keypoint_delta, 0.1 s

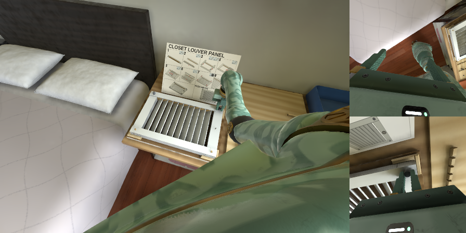R 254 665 503, 0 100 0, 95 0 -30, 16. L -537 148 59, 0 100 0, 88 0 47, 110. Base. Head -28 56. Camera 1516, 0 83 56, 100 0 0

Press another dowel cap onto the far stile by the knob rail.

R501499500514499496484499505 L500500500 B500500500
